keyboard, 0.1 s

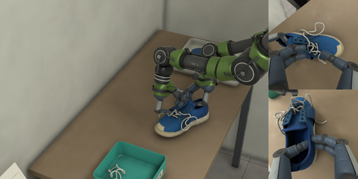R 223 1159 1478, -57 75 -33, -49 1 87, 1, tips 0 -12 128, 12 5 129, -12 8 131. L 148 1111 1388, 41 91 3, -75 35 -56, 34, tips 0 26 130, 12 -25 131, -12 -25 131. Base. Camera 1213, -1 59 81, 100 1 0

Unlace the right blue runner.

R> x1 L> a6 r5 w2 i2 j1
